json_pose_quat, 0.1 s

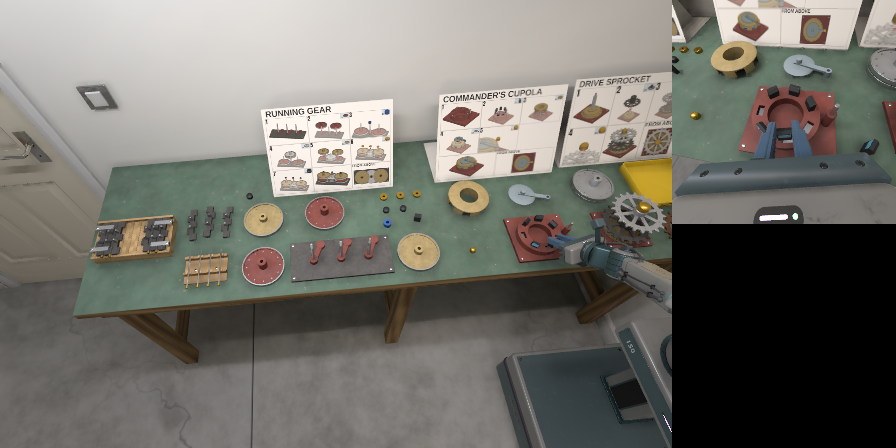R 309 -369 85, 17 -73 -66, -97 -23 0, 21. Base. Camera 988 168 1127, -2 -53 -84, -100 9 -3
{"arm": {"position": [0.309, -0.369, 0.085], "rotation": [0.255, 0.716, -0.564, 0.321], "gripper": 0.021}, "base": [0.000, 0.000, 0.000]}

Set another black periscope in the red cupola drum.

{"arm": {"position": [0.309, -0.369, 0.084], "gripper": 0.000}}
